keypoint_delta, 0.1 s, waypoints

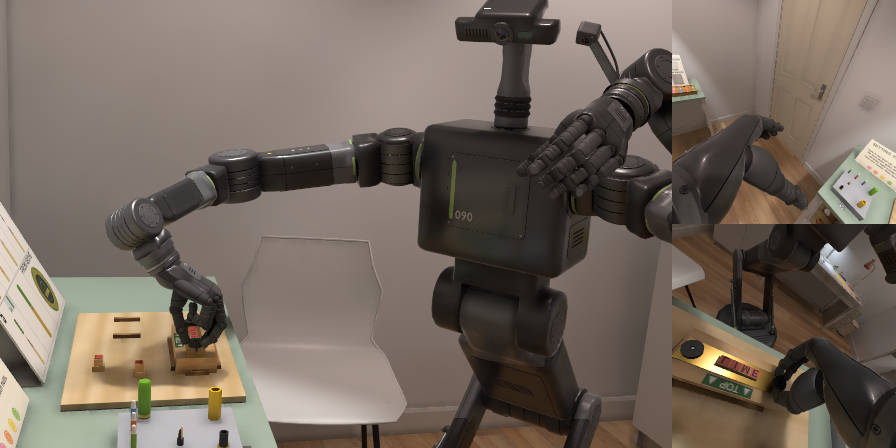R -205 470 1227, 0 100 0, 99 0 10, 17, tips 15 28 124, 24 60 125, 6 61 125, -10 42 56, -22 42 51. L 243 109 906, -73 68 1, 10 10 99, 96, tips 15 12 123, 21 -106 124, 4 -106 125, -13 -107 122, -28 -104 102. Camera 1320, 1 21 98, 100 -7 0

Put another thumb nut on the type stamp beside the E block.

R499500503518500498488500495t501509498i499495499m501496499r500500500l501500501 L500500501498500498500500498
